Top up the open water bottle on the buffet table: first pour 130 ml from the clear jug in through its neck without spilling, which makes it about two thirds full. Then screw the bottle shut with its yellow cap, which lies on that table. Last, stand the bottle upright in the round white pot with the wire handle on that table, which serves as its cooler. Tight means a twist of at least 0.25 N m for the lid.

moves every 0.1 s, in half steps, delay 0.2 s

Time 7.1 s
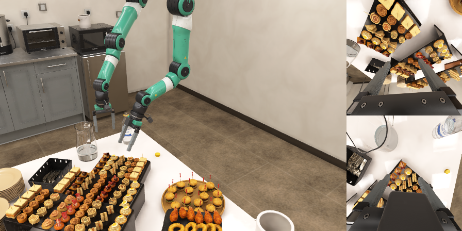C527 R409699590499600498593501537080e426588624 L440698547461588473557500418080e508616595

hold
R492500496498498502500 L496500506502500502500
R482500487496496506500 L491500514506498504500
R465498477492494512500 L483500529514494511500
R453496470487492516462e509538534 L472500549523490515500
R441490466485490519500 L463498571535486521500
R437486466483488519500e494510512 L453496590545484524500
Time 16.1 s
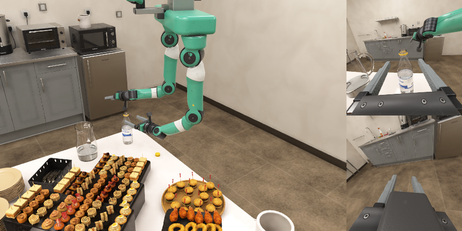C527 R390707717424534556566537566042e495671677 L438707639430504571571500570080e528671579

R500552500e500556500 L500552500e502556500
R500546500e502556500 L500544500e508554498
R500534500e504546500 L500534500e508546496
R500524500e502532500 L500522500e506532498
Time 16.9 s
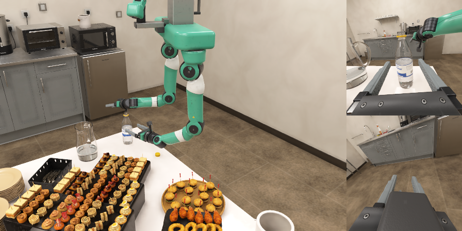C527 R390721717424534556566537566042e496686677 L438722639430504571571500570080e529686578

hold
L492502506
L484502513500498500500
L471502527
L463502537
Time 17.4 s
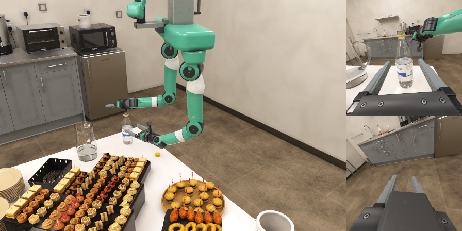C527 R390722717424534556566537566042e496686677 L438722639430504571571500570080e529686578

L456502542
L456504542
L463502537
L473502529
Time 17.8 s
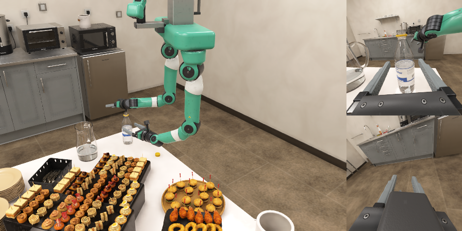C527 R390722717424534556566537566042e496686677 L433722644429503571571500571080e523686580

L483502517
hold
hold
hold
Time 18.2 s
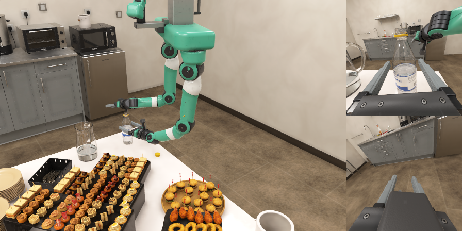C527 R390722717424534556566537566042e496686677 L427722649429503571571500571080e516686583

hold
L500500500500500500497
hold
L500500500500500500497
L500500500500500500497
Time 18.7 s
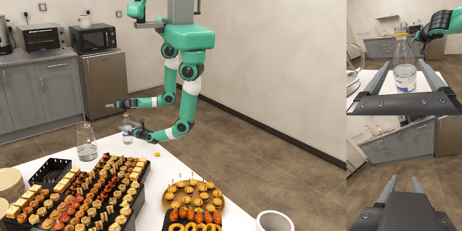C527 R390722717424534556566537566042e496686677 L427723649429504571571500571079e516686584

hold
L500500500500500500497
hold
L500500500500500500497
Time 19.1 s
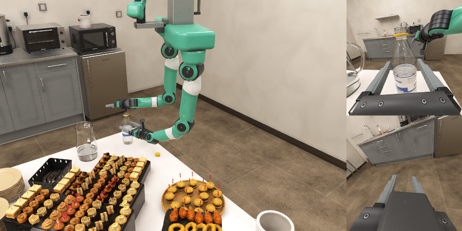C527 R390722717424534556566537566042e496686677 L427723649429504571571500571074e516686584

hold
L500500500500500500497
hold
L500500500500500500497
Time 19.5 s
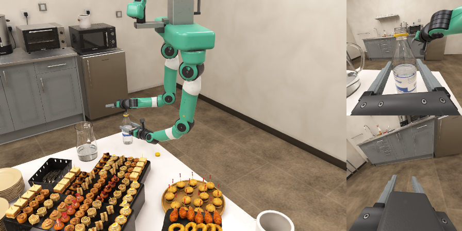C527 R390722717424534556566537566042e496686677 L427723649429504571571500571068e516686584

hold
L500500500500500500497
hold
L500500500500500500497
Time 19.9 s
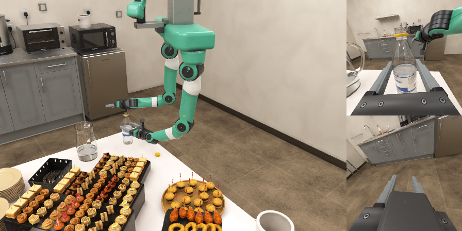C527 R390722717424534556566537566042e496686677 L427723649429504571571500571063e516686584

hold
L500500500500500500497
hold
L500500500500500500497
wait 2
L500492500
L500482500500500502497
L502464496500498502500
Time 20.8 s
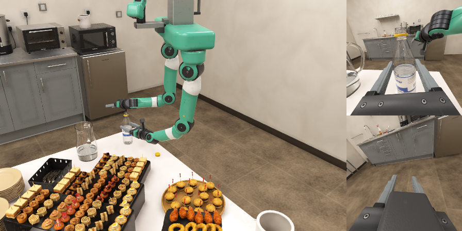C527 R390722717424534556566537566042e496686677 L427723649429504571571500571060e516686584

R500500496 L507450486500496500500
R497500486500496500500 L515436469500492500500
R491502470500492500500 L524428451500488500500
R482502441500484500500 L531424431500484500500
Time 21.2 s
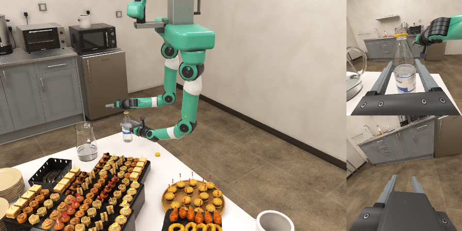C527 R390722717424534556566537566042e496686677 L428717648429504570570500571060e519686582

R473500411500478500500 L535422421502482500500
R470500385500470500500 L537420413502480502500
R471500369500466500500 L535420411502480502500
R477500361500464500500 L527424409502480502500
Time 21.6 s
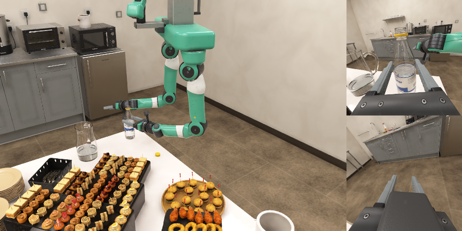C527 R387722707420534549559537571042e496686677 L433706638423505564564500577060e532685576

R483500357500464500500 L513432406502480500500
R491500356500464500500 L494442404502480500500
R497500356500464500500 L476452401502482500500
R505500354500462500500 L464460401500482502500
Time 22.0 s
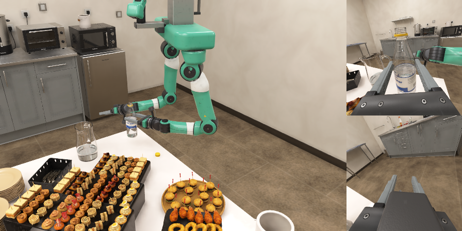C527 R384722684412534533545537581042e496686677 L437694623416504555555500584060e546682574

R511500354500462500500 L460464400500482502500
R511504356500462500500 L460466402500482502500
R509508358498464500500 L463470411500484500500
R501512366498464500500 L469476429500488500500
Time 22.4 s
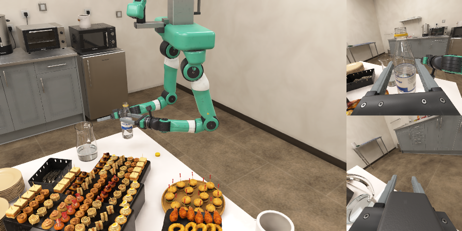C527 R385722661407534514527537589042e496686677 L432688607411504546546500589060e548682582

R492514378498468500500 L478482449500492500500
R492514404500474500500 L487488472
R491512430500480500500 L495494486
R495508460 L498498496500498502500
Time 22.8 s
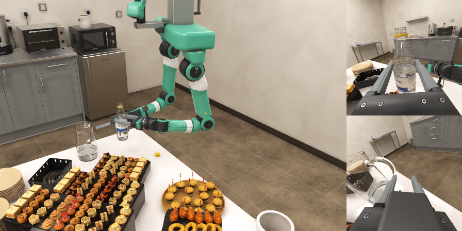C527 R385723640406534497510537592042e493686674 L427684595409504540540500592060e543683587

hold
hold
hold
hold
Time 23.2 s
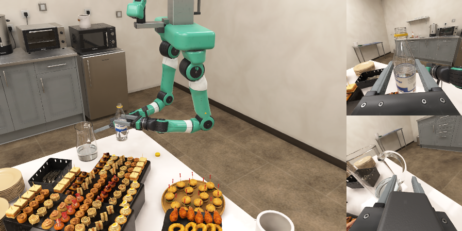C527 R384725633406534491504537593042e490686672 L427683594408504539539500592060e542683587

R490502500
R480506499500498500500
R462510497500496500500
R452514496
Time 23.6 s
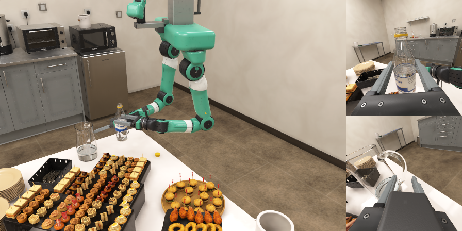C527 R384725633406534490504537593042e490686672 L427683594408503539539500592060e542683587

R446516494500496500500
R446518494
R448518494
R450518494
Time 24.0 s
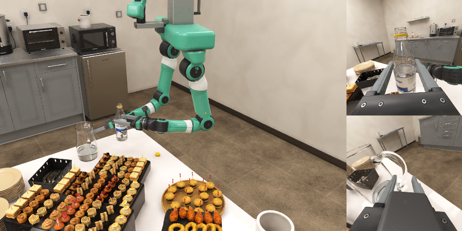C527 R376727632407534488502537593042e484685669 L427683594408503539539500592060e542683587

R460516495500500498500
R470512495
R482508497
hold
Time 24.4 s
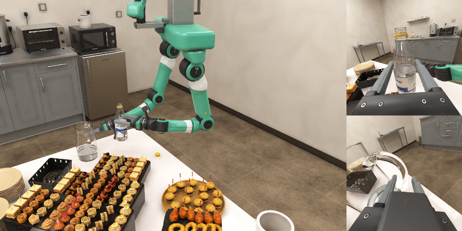C527 R368730631407534488501537593042e475682665 L427683594408503539539500592060e542683587

hold
hold
hold
R500500500500500500460
